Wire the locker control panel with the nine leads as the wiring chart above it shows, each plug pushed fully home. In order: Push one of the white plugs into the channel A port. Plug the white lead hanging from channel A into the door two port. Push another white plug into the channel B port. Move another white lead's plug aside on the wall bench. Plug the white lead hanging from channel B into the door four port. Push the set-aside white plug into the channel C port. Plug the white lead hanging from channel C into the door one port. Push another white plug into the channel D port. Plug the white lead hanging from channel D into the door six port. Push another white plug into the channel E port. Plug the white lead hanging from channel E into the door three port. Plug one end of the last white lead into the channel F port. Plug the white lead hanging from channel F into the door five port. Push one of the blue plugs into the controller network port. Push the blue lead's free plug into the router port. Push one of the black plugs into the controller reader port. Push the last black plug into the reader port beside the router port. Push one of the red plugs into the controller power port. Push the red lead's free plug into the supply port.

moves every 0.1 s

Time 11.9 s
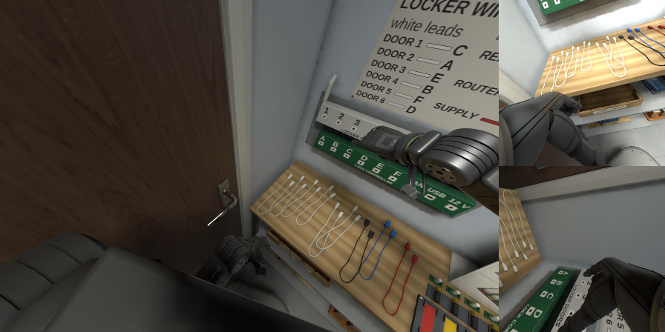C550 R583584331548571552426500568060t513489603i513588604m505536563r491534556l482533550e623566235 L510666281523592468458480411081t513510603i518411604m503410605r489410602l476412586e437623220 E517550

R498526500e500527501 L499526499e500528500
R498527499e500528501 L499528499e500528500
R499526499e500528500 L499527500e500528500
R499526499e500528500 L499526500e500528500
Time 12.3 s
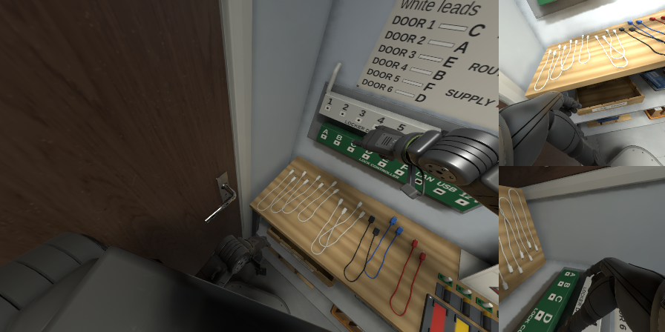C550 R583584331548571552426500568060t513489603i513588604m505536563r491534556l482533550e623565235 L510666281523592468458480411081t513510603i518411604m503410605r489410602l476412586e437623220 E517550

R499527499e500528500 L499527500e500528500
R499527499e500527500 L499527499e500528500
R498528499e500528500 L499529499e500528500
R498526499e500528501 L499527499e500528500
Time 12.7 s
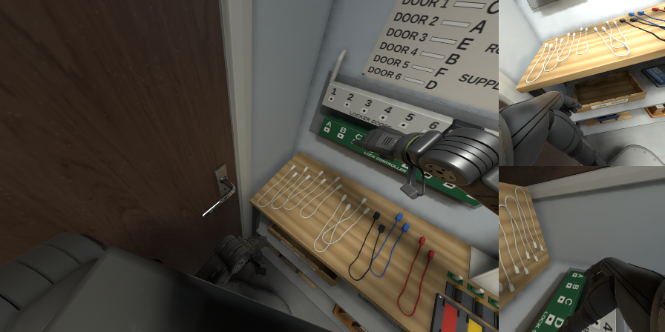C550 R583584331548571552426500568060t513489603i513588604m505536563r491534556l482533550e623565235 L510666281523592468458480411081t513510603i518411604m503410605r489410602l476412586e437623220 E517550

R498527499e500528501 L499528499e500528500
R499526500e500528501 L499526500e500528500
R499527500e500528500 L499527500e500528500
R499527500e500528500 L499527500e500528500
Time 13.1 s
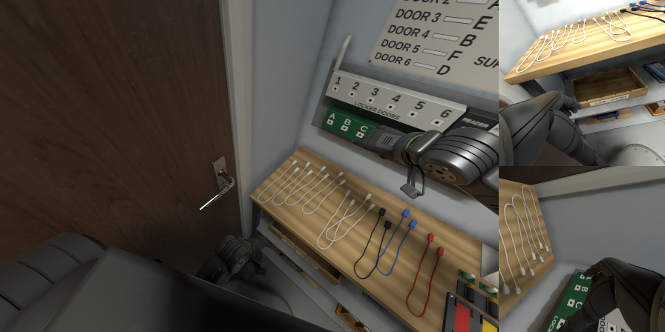C550 R583584331548571552426500568060t513489603i513588604m505536563r491534556l482533550e623565235 L510666281523592468458480411081t513510603i518411604m503410605r489410602l476412586e437623220 E517550

R499527499e500528500 L499527499e500528500
R499527499e500528500 L499528499e500528500
R499526499e500528500 L499527499e500528500
R498527499e500528500 L499528500e500528500
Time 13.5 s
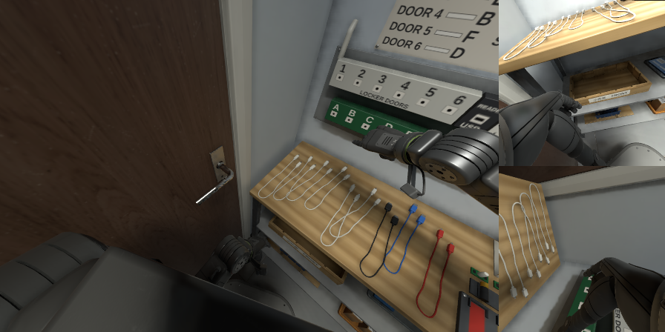C550 R583584331548571552426500568060t513489603i513588604m505536563r491534556l482533550e623565235 L510666281523592468458480411081t513510603i518411604m503410605r489410602l476412586e437623220 E517550

R498526499e500527501 L499526500e500528500
R498526499e500527500 L499527500e500528500
R499526499e500527500 L499526499e500528500
R499525499e500527501 L499525499e500528500
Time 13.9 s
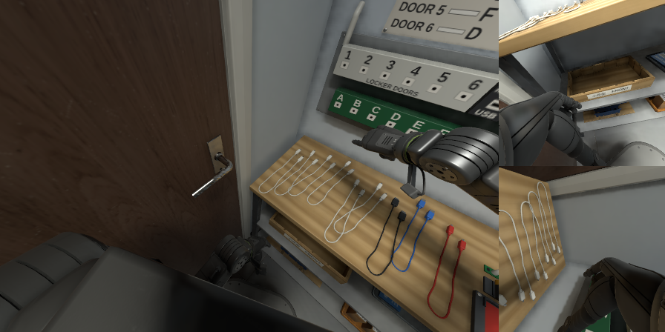C550 R583584331548571552426500568060t513489603i513588604m505536563r491534556l482533550e623565235 L510666281523592468458480411081t513510603i518411604m503410605r489410602l476412586e437623220 E517550

R499521499e500526501 L499521499e501528500
R499516500e500521501 L499517500e501522500
R499510500e500514501 L499511500e501515500
hold
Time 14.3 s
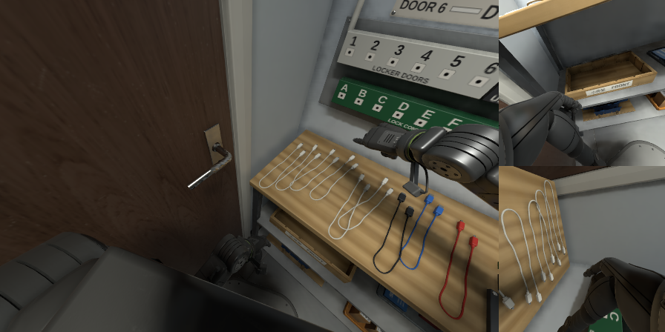C550 R583582331548571552426500568060t513489603i513588604m505536563r491534556l482533550e623565236 L510664281523592468458480411081t513510603i518411604m503410605r489410602l476412586e438623220 E517550

hold
hold
hold
E488497
E462491
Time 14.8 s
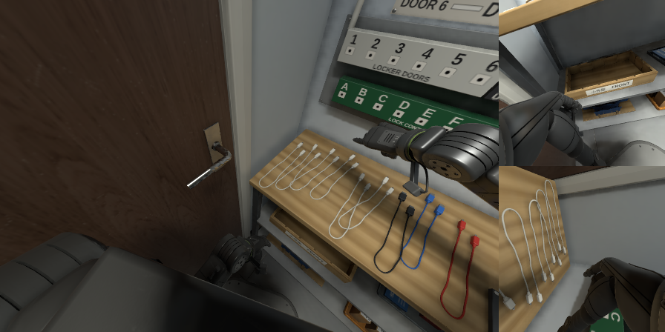C550 R582582332547571552426500567060t513489603i513588604m505536563r491534556l482533550e623565237 L509664281524592468459480411081t513510603i518411604m503410605r489410602l476412586e438623219 E517550

E428482
L500500499 E397475
E380471
E382471
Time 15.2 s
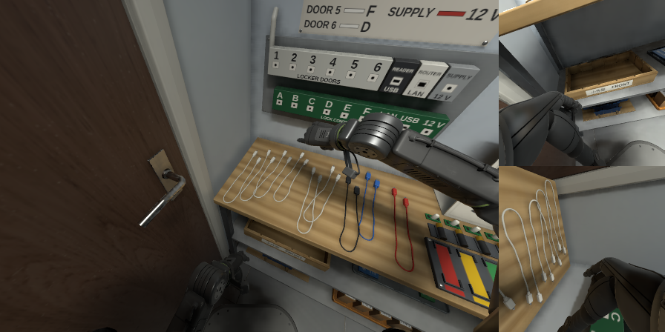C545 R540584354526571566407500536060t513489603i513588604m505536563r491534556l482533550e612567279 L490666281533592479493480402081t513510603i518411604m503410605r489410602l476412586e445625198 E496545

E402476
E436484
hold
hold
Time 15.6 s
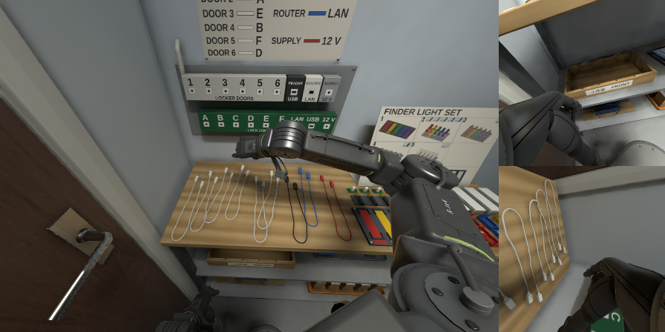C541 R496586360503571571400500503060t513489603i513588604m505536563r491534556l482533550e588569314 L473668274538592491526480405081t513510603i518411604m503410605r489410602l476412586e458627181 E477540

hold
hold
hold
hold
R488506500t500502501i500498501
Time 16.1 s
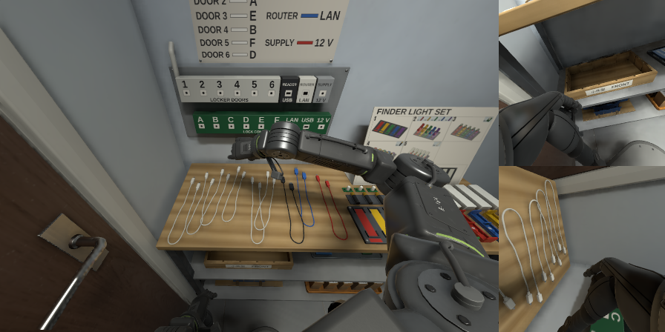C540 R494586360501571571400500502060t513489603i513588604m505536563r491534556l482533550e587569315 L472668274539592491527480406081t513510603i518411604m503410605r489410602l476412586e459627181 E476540

R475513503500501500500t500507501i500492501
R460522505t500511501i500488501
R451527507t500512501i500488500
R445530507500501500500i500489500
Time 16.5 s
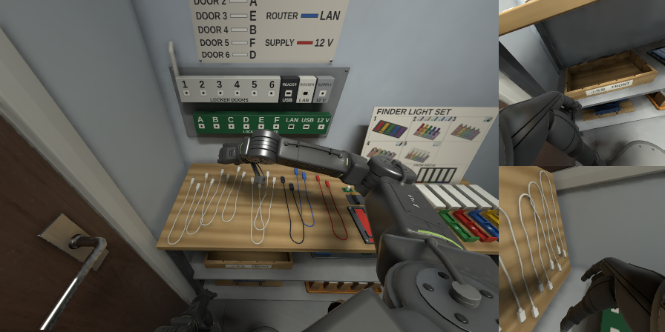C540 R482593362502571570400500503042t513501606i513574605m505536563r491534556l482533550e578573319 L472668274539592491527480406081t513510603i518411604m503410605r489410602l476412586e459627180 E476540

R443530508501502500500t500505499i500489500
R442531508t500504498i500488500
R442531508501502500500t500508499i500489500
R443532507t500511500i500495500
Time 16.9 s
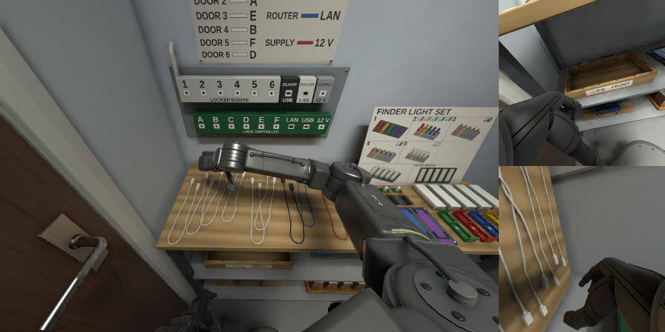C540 R464603366504571570400501505028t513508604i513561606m505536563r491534556l482533550e560580324 L472668274539592491527480406081t513510603i518411604m503410605r489410602l476412586e459627180 E476540

R444533507t500511500i500494500
R446534507t500511500
R450533507t500503500i500493499
R459528506t501517495i502480493m500500498r500500498l500500499e459508495
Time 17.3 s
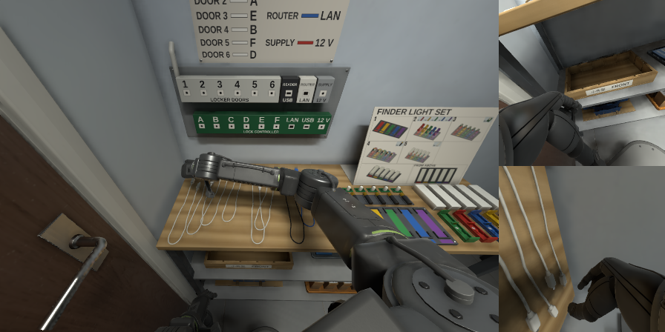C540 R447614369505571570400501506014t513519604i513555605m505536563r491534556l482533550e542586324 L473668274539592491527480406081t513510603i518411604m503410605r489410602l476412586e459627180 E476540

R470521504501500501500t500502500i499500500m500501500r501500500l500500501
R482512503t500509498i501495498m500500499r500500499l501500500
R490507501t499496502i498511503m500500501r500500501l500500501
hold
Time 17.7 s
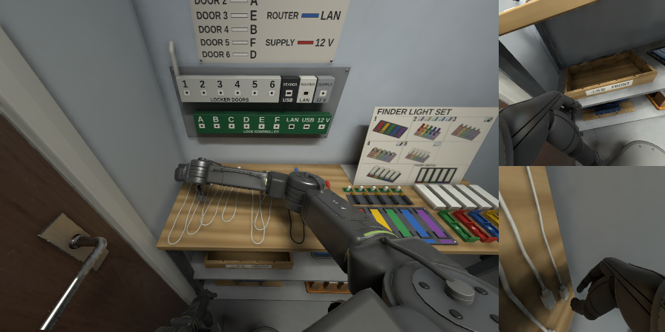C540 R440619370504571571400500506006t513525604i513551604m505537562r492534555l482533550e534587322 L473668274539592491527480406081t513510603i518411604m503410605r489410602l476412586e459627180 E476540

Ri499507502
hold
Rt500499500
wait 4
R501499500
hold
hold
hold
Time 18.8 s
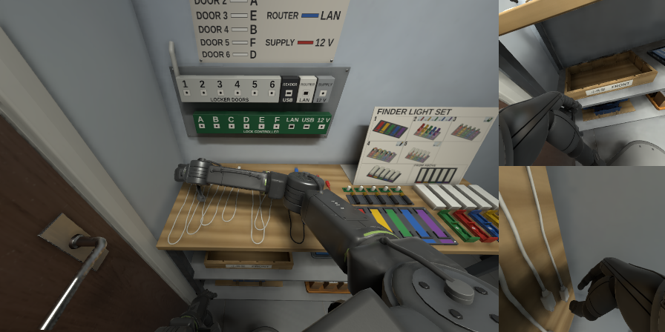C540 R440619370504571571400500506011t512522604i513556605m505537562r492534556l482533550e534587322 L473668274539592491527480406081t513510603i518411604m503410605r489410602l476412586e459627180 E476540

R500507501
R501513502500499500500
R501517502
R501515501
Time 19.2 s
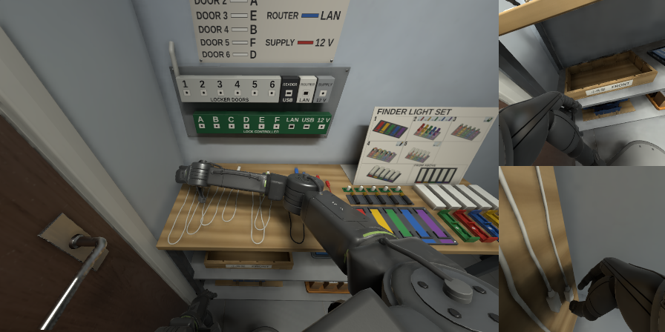C540 R440622371504571571400500505012t512522604i513556605m505537562r492534556l482533550e534589322 L473668274539592491527480406081t513510603i518411604m503410605r489410602l476412586e459627180 E476540

R500511500
hold
hold
hold
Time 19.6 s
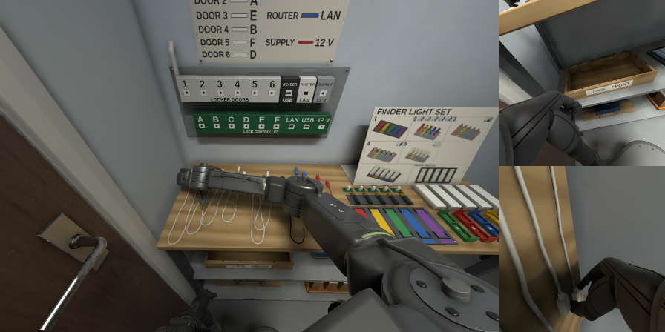C540 R440625371504571571400500505012t512522604i513556605m505537562r492534556l482533550e534590321 L473668274539592491527480406081t513510603i518411604m503410605r489410602l476412586e459627180 E476540

Rt500503500i500497500
Rt500505500i500495500
Ri500495500
Rt500504500i500494500
Rt500504500i501494500
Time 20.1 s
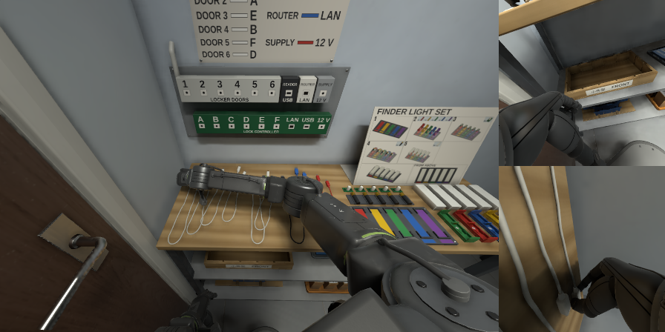C540 R440625371503571571400500505004t512527604i513551606m505536562r492534556l482533550e534590321 L473668274539592491527480406081t513510603i518411604m503410605r489410602l476412586e459627180 E476540

Rt500504500i501494500
Rt501502500i501496499
Rt501506498i501492497m500500498r500500498l501500498
R501499500t501510496i502489495m500500497
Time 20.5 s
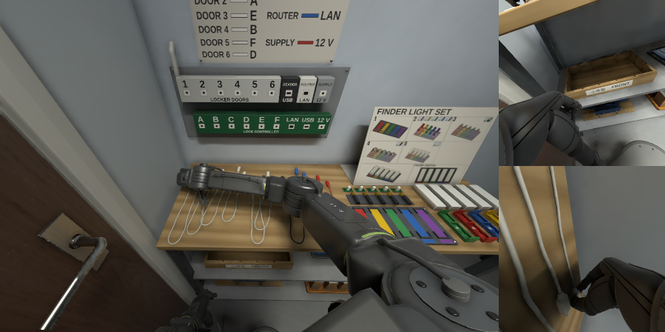C540 R440625371503571571400500505003t513527605i513548606m505537562r492534555l482533550e534590321 L473668274539592491527480406081t513510603i518411604m503410605r489410602l476412586e459627180 E476540

Rt501511496r500500497
Rt501513496i502489496m500500497l501500498
Rm500500497r500500498
Rt501512497r500500498l501500498
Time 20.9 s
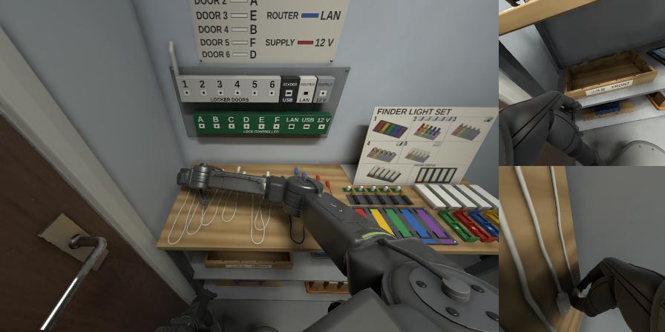C540 R440625371503571571400500505001t513529604i514548606m505537558r492534552l483533547e534590321 L473668274539592491527480406081t513510603i518411604m503410605r489410602l476412586e459627180 E476540

hold
Rm500500497r500500498l500500498
R501492498
R502480496r500500498l500500498
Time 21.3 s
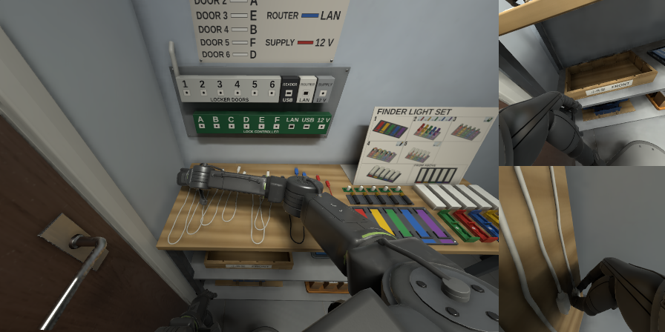C540 R440625371504571571400500505001t512529605i514548606m505537555r492533550l483533545e534590321 L473668274539592491527480406081t513510603i518411604m503410605r489410602l476412586e459627180 E476540

R511472502m500500498r500500498
R525471512500499500500
R535469521500498500500
R537463524500497500500t502511496m500501499r500501499l500501499
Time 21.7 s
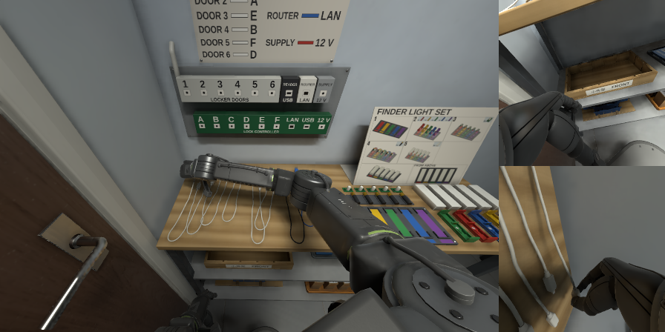C540 R446616374503571571400500504001t512529605i514548606m505537554r492533549l482533544e540586324 L473668274539592491527480406081t513510603i518411604m503410605r489410602l476412586e459627180 E476540

R529453519
R517444511
R507438504e504467509
R502436500r499501499l500501500e499466508
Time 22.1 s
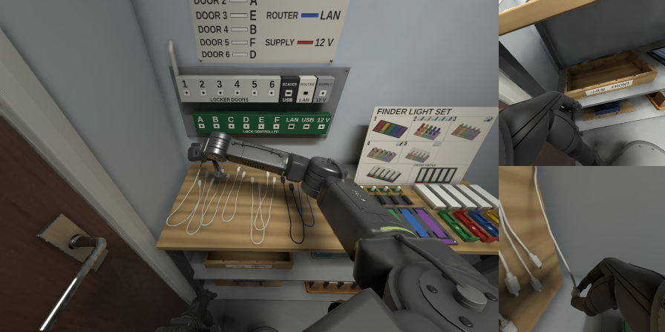C540 R453600379501571571400500502002t513529604i514548606m505538553r492534548l482534543e546577326 L472668274539592491527480406081t513510603i518411604m503410605r489410602l476412586e459627180 E476540

R500436501
R500438505
R500448509
R500463514
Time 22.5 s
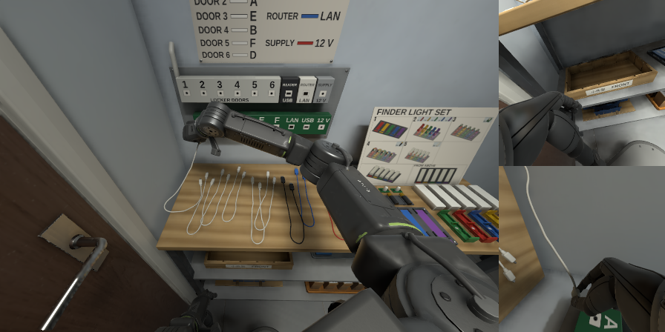C540 R454580380501571571400500502002t513529604i514548606m505538553r491535547l482535543e544567329 L473668274539592491527480406081t513510603i518411604m503410605r489410602l476412586e459627180 E476540

R500479514
R500489511
hold
R500497502
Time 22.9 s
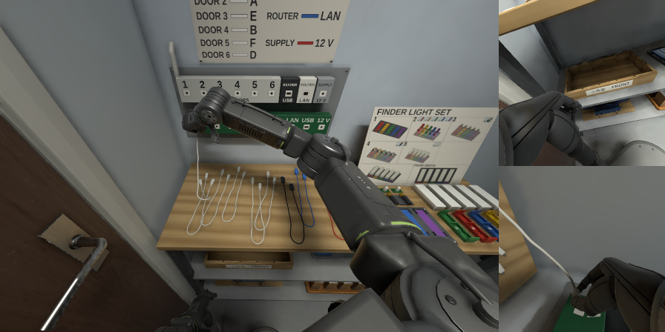C540 R454575384502571571400500502002t513529604i514548606m505538553r491535547l482535543e542564329 L473668274539592491527480406081t513510603i518411604m503410605r489410602l476412586e459627180 E476540

R500498500
hold
hold
hold
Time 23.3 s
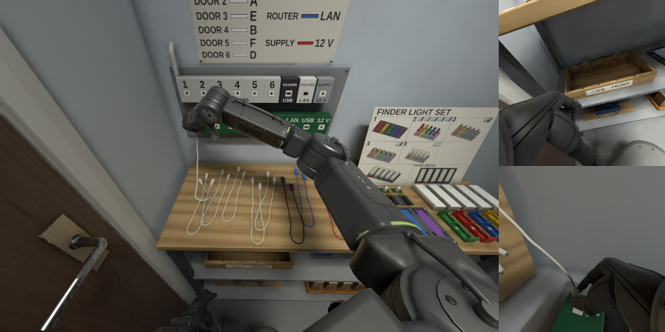C540 R454575385501571571400500502002t513529604i514548606m505538553r491535547l482535543e542564329 L473668274539592491527480406081t513510603i518411604m503410605r489410602l476412586e459627180 E476540

hold
hold
hold
hold
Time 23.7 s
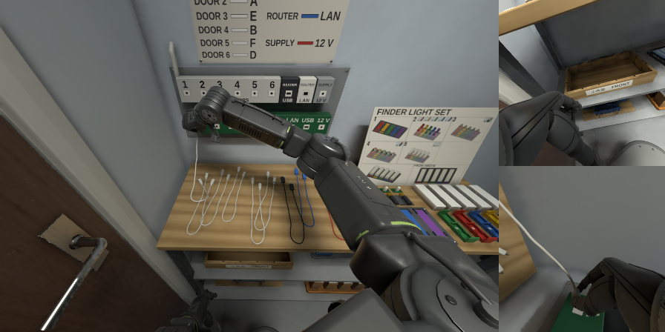C540 R454575385501571571400500502002t513529604i514548606m505538553r491535547l482535543e542564329 L473668274539592491527480406081t513510603i518411604m503410605r489410602l476412586e459627180 E476540

hold
hold
hold
R500498501
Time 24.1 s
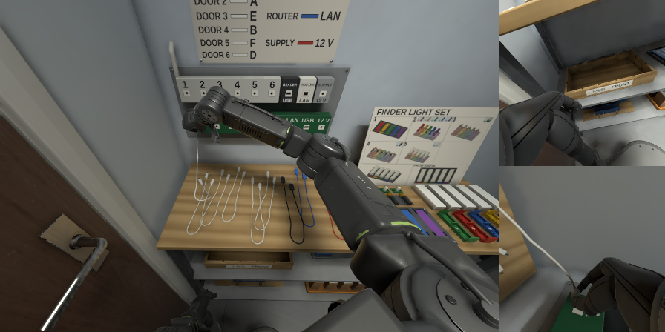C540 R454575385501571571400500502002t513529604i514548606m505538553r491535547l482535543e542564329 L473668274539592491527480406081t513510603i518411604m503410605r489410602l476412586e459627180 E476540

R500497504
R500497506
R500498506501500500500
R500500504508500500500
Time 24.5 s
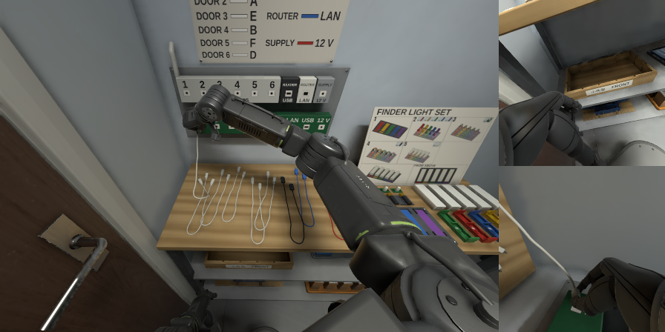C540 R454574387501571571400500502002t513529604i514548606m505538553r491535547l482535543e541563329 L473668274539592491527480406081t513510603i518411604m503410605r489410602l476412586e459627180 E476540

R500501502516500499500
R500502501522500499500
R500502500525500499500
R501503500526500500500
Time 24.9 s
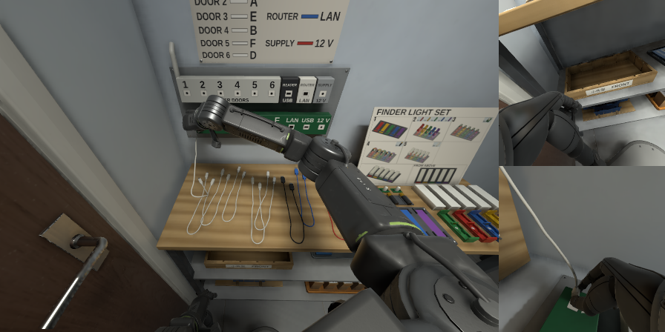C540 R453574388502555583400500502002t514529604i514548606m505538553r491535547l482535543e544566329 L473668274539592491527480406081t513510603i518411604m503410605r489410602l476412586e459627181 E476540

R501503500526500500500
R501503500526500500500
R501503499525500500500
R501502500519500500500
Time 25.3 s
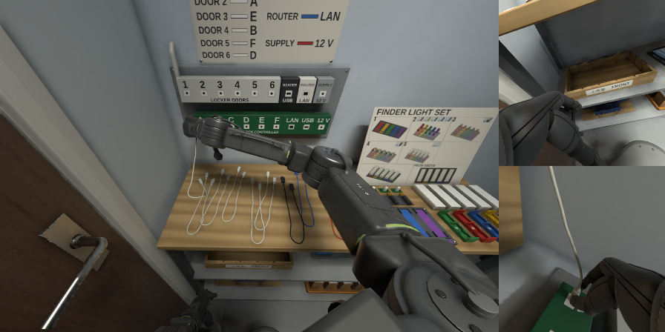C540 R453575388502530595400500502002t515529604i514548606m505538553r491535547l482535543e546572328 L473668274539592491527480406081t513510603i518411604m503410605r489410602l476412586e459627181 E476540

hold
hold
hold
hold
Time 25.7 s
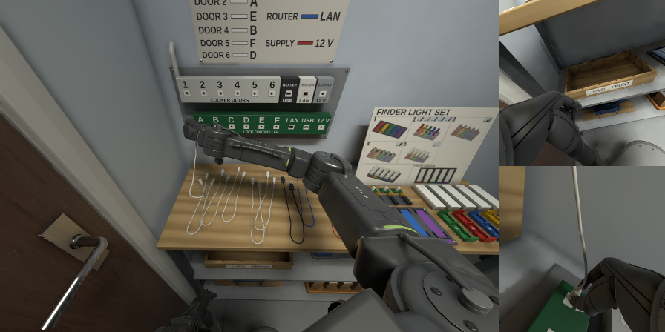C540 R453575388502521598400500502002t515529604i514548606m505538553r491535547l482535543e547575327 L473668274539592491527480406081t513510603i518411604m503410605r489410602l476412586e459627181 E476540

hold
Rt499510497r500501499l500500499
Rt500518493i503481492m500500501r500501500l501500500
R502500501t501528487i505471485
R502500502t502530485i506469482l500500501
R503501504
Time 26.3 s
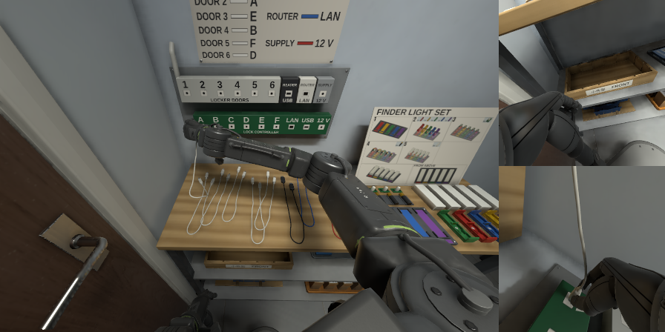C540 R454575388502521598400500502001t514530604i514548606m505538554r491536547l482535543e547575327 L473668274539592491527480406081t513510603i518411604m503410605r489410602l476412586e459627181 E476540

R503501507m500500499l499500500
R504501509l500500499
R504502511 L500500500
R504502513
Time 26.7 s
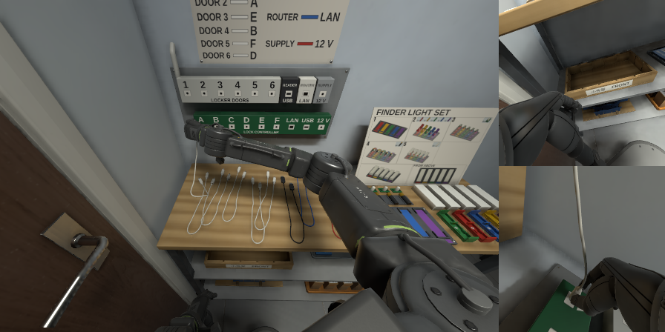C540 R454575389501520598400500501000t514530604i514548606m505538553r491536547l481535543e547575328 L473668274539592492527480406081t513510603i518411604m503410605r489410602l476412586e459627181 E476540

R505503514
R505503515
R504503512
R503503512
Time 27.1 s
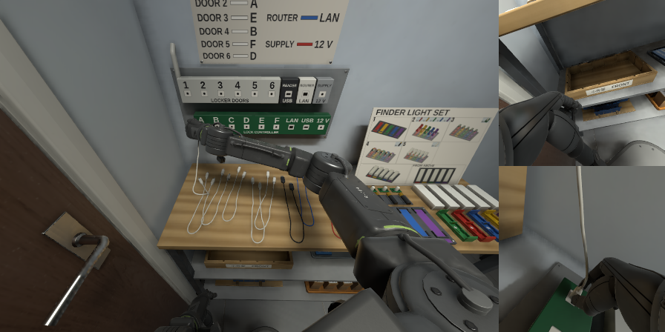C540 R454575391501520598400500501000t514530604i514548606m505538553r491536547l481535543e547575328 L472668275539592492527480406081t513510603i518411604m503410605r489410602l476412586e459628182 E476540

R503503513
hold
R503503512
hold
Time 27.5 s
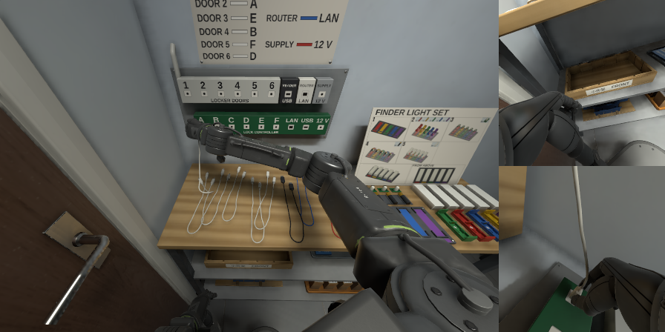C540 R454575392501520598400500501000t514530604i514548606m505538553r491536547l481535543e547575329 L472668275539592492527480406081t513510603i518411604m503410605r489410602l476412586e459628182 E476540

R503503512
hold
hold
hold
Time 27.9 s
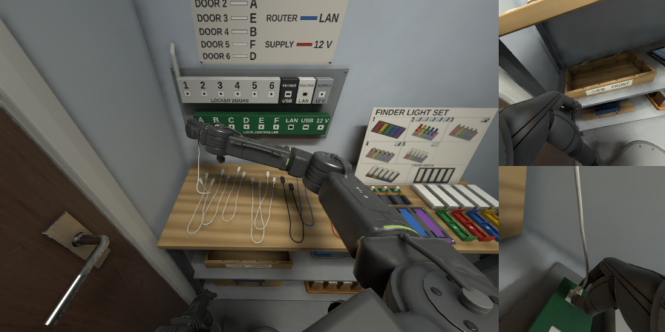C540 R454575392501520598400500501000t514530604i514548606m505538553r491536547l481535543e547575329 L472668275539592492527480406081t513510603i518411604m503410605r489410602l476412586e459628182 E476540

hold
R502502509t502523490i505475488
R502501506t500508497i501491497
R501501504t500499500i500501500
R501500501t500499500i500501500
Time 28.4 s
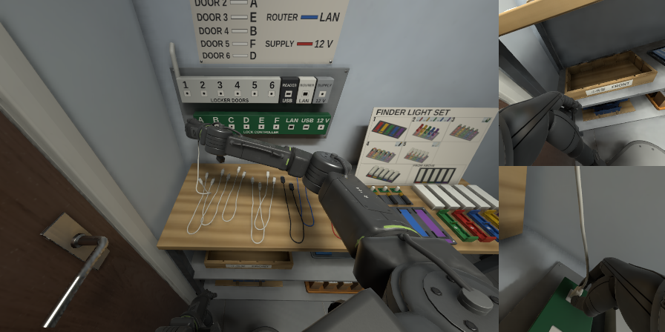C540 R454575391502521598400500502003t514529604i513550606m505538553r491536547l481535543e547575328 L472668274539592492527480406081t513510603i518411604m503410605r489410602l476412586e459627181 E476540

R501500499t500498500i500501500
R501497493t500498500i500501500
R502488485t500494500i500506499m500500501r500499501l500500501e504492502
R505480476i500507499m500500503r500499504l501498502
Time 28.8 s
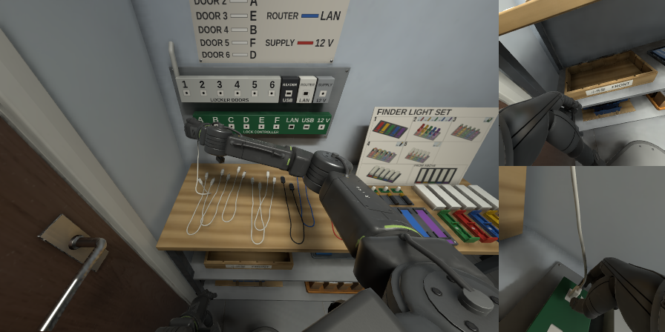C540 R454573388502521598400500502008t514525604i513554606m505538553r491535548l481535543e547574327 L472668274539592491527480406081t513510603i518411604m503410605r489410602l476412586e459627180 E476540

R520480470t499496500m500499505r500499503l500499503
R537486467i499502500m500498505r500498503l501498504
R551496466m500499506r500499504l500500505
R555506468499499499500m500499503
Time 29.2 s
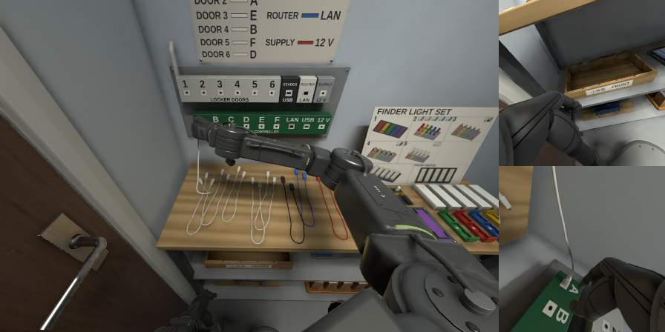C540 R466569378502520598400500502012t513522604i512558605m505536560r492534553l482533548e558572326 L472668274539592491527480406081t513510603i518411604m503410605r489410602l476412586e459627180 E476540

R545516474495496498500i500499500m500500502r500501503
R531524481491491497500m500500502r500500502
R517533487487487496500
R509539491484485495500
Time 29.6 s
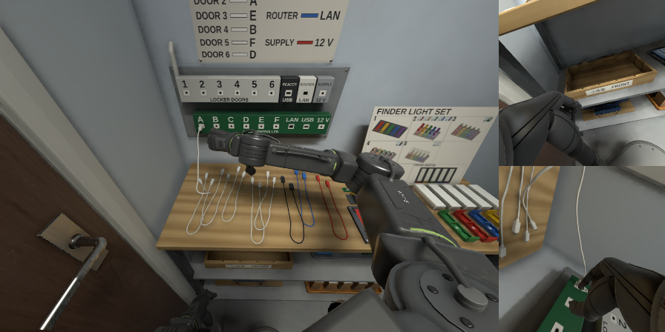C540 R475578372493530595400503492012t513522604i513557605m505536562r492534555l482533549e572573322 L472668274539592491527480406081t513510603i518411604m503410605r489410602l476412586e459627180 E476540

R505544494483484495500m500501501
R503546495482483495500
R502547495483483495500
R502547495483483495500e506489499
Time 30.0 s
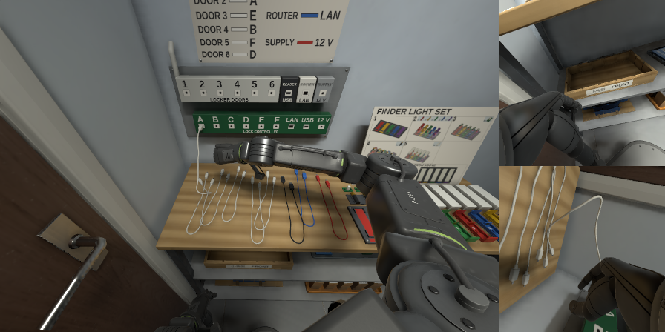C540 R476594370478548585404505473012t513522604i513557605m506537562r492534555l482533550e578571320 L472668274539592491527480406081t513510603i518411604m503410605r489410602l476412586e459627180 E476540

R501547494483483496500e501486502
R501546495482483496500e496487504
R499541497483484496500e491490506
R493535498484485496500
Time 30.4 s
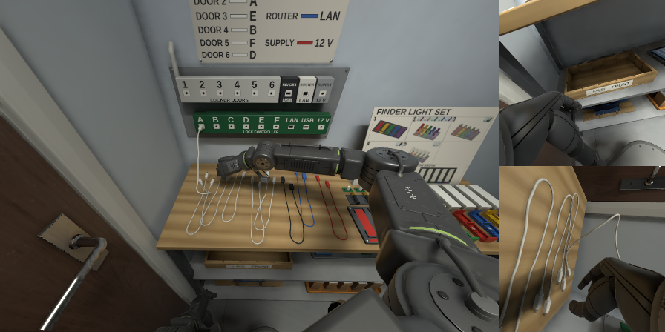C540 R475609369467564569411503454012t513522604i513557605m506537562r492534555l482533550e577568321 L472668274539592491527480406081t513510603i518411604m503410605r489410602l476412586e459627180 E476540

R477529499488488497500
R460526500492492498500
R447519501e449511514
R442512502e444507513
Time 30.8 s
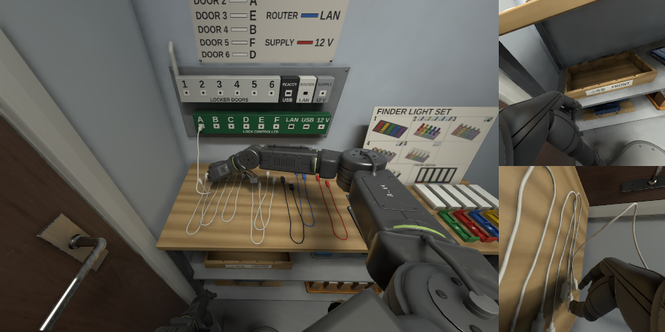C540 R463618369462571560415500447012t513522604i513557605m506537562r492534555l482533550e566571325 L472668274539592491527480406081t513510603i518411604m503410605r489410602l476412586e459627180 E476540

R448505502e451503509
R460502501
R475500500
R486500499
